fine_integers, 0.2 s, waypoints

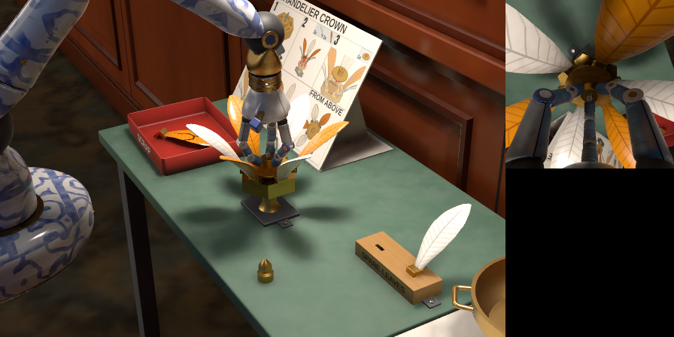R 560 -57 920, 1 2 -100, -38 93 1, 22, tips 0 -19 146, 17 9 145, -16 9 146. Base. Camera -54 -1323 1694, 36 79 -49, 90 -44 -4
56030,-5724,92045,-5971,30681,261,2191,0,-1872,14575,1718,875,14545,-1639,937,14610,0,0,0

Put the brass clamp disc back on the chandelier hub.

56017,-5735,92036,-5974,30714,221,2431,0,-1979,14581,1844,988,14554,-1764,1050,14628,-21,-14,0
